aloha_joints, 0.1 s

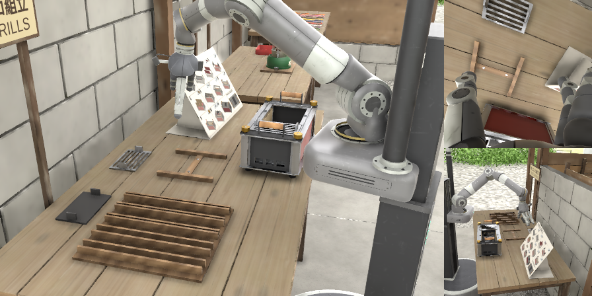R joints -37 49 -66 91 31 80 -4, 679 -45 202, 12 4 -99, 52 -86 3, 152, tips 0 -93 176, 30 122 159, 0 90 178, -30 124 157. Torso joints 752. Base. Camera -190 1216 724, 44 -80 -41, -87 -49 1
[-0.638, 0.860, -1.144, 1.585, 0.541, 1.388, -0.065, 1.00, 0.000, -0.093, 0.176, 0.030, 0.122, 0.159, 0.000, 0.090, 0.178, -0.030, 0.124, 0.157, 0.752, 0.000, 0.000, 0.000]

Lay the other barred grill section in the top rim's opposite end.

[-0.694, 0.967, -1.188, 1.509, 0.652, 1.387, 0.208, 1.00, 0.000, -0.093, 0.176, 0.030, 0.126, 0.156, 0.000, 0.090, 0.178, -0.030, 0.124, 0.157, 0.751, 0.000, 0.000, 0.000]
